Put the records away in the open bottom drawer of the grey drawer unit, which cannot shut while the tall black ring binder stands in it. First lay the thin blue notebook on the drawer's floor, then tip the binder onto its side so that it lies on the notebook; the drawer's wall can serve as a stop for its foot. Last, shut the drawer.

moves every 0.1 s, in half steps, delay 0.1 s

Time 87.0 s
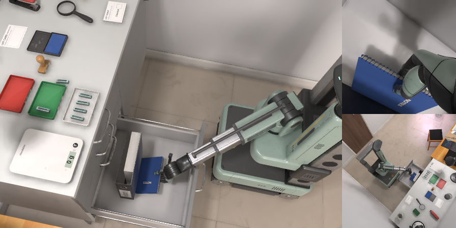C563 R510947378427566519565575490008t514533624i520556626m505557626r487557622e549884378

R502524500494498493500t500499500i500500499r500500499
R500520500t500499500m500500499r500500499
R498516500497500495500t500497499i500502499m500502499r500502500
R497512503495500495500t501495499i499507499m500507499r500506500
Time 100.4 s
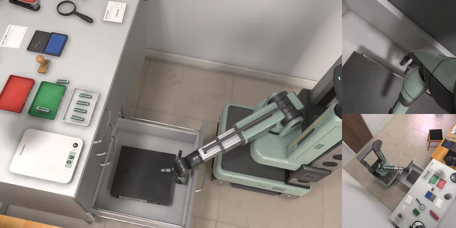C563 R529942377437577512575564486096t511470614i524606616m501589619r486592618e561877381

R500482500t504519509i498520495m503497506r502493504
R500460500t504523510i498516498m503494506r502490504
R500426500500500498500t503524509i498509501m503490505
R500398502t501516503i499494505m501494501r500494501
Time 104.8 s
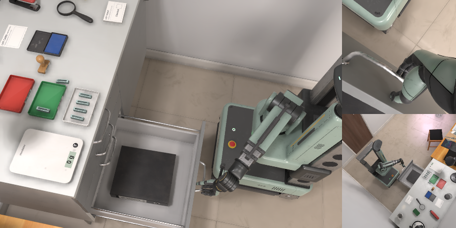C563 R563913355419557516556582489041t515521623i521577625m504577625r487578622e602857365

R390502522500500502500t500493502
R380502524t500492502
R374502523500500502500t500491502
R370502524501500504500t500490501
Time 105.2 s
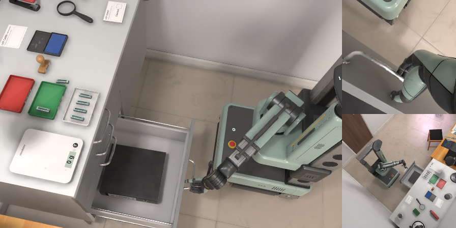C563 R546913358419556516555583490042t515521624i521577625m504577625r487578622e587857366

R368500524
R368500524501500504500t500490500
R368498524t500490500
R368498524499500504500t500489500
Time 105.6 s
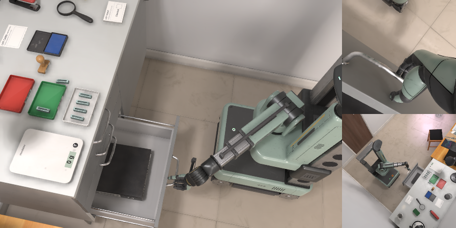C563 R524914362418555516554584490043t515519624i521577625m504577625r487578622e568859368

R368498524
R369500526501500504500t500488500
R371500526501500504500
R370498524501500504500t500487501
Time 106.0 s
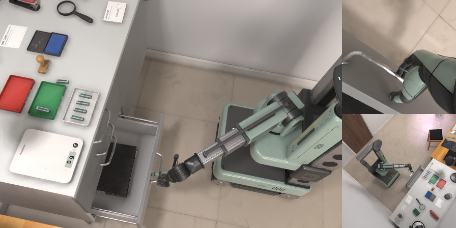C563 R503914366417553516552585490044t515518624i521577625m504577625r487578622e549859370

R372498524501500504500
R376498523501500504500
R384498521501500504500t500488500
R392498521
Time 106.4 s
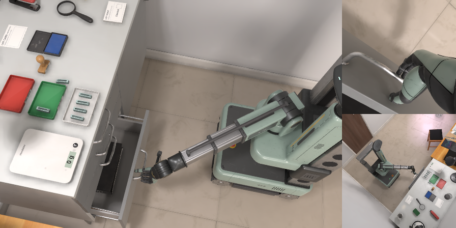C563 R483914370416552516551586490047t515515625i521577625m504577625r487578622e531860372

R402498519
R408498518500500502500t499493500
R416498516t500494500
R423498515
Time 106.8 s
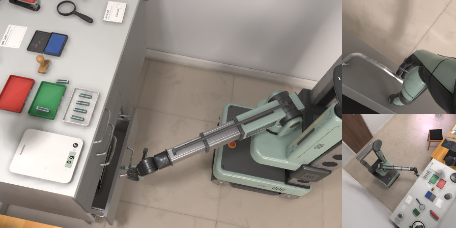C563 R467914374415551517550586491050t515513625i521577625m504577625r487578622e516861374

R431498513t500495500
R439498511t500496500
R447498509
R453498508t500497500
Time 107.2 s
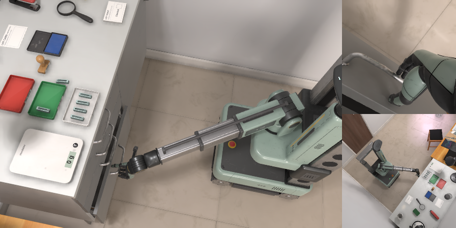C563 R456914376415550517550586491049t515513624i521577625m504577625r487578622e507861375

R460498507
R466498505t500498500
R476498503t500502500
R482498504t500504500
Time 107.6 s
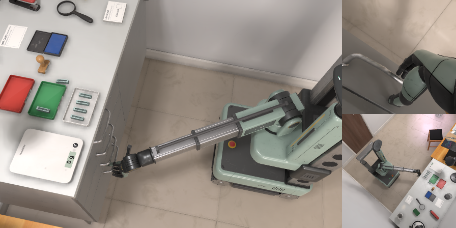C563 R450914377415550517549586491049t515513624i521577625m504577625r487578622e501861375

hold
hold
hold
hold
